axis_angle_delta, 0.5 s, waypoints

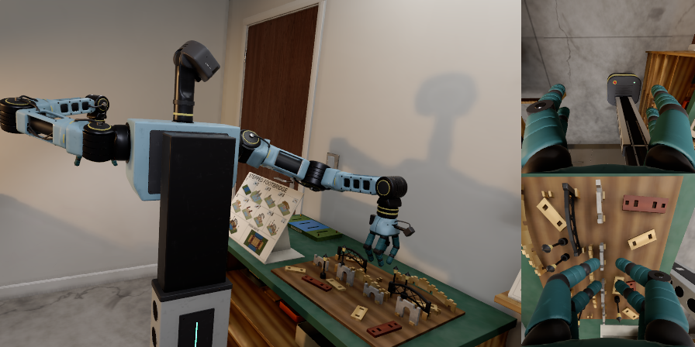R -350 -498 156, 0 0 -100, -7 100 0, 20, tips 19 -18 131, 19 18 131, -19 17 131, -19 -17 131. L 451 211 308, 0 0 -100, 0 -100 0, 112, tips 19 66 131, 19 -66 131, -19 -66 131, -19 66 131. Base. Camera -1030 345 567, 85 -50 -18, -49 -87 9

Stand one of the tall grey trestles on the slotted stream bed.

right position: -0.5 -0.3 -0.3; rotation: 0.89 -0.24 -0.39 0.3; gripper: 2.0; thumb: 0.0 0.1 0.0; index: 0.0 0.0 0.0; middle: 0.0 0.0 0.0; ring: 0.0 0.0 0.0
left position: -0.5 -0.3 0.3; rotation: 0.36 -0.90 0.26 0.2
base: -7.9 -2.7 1.0
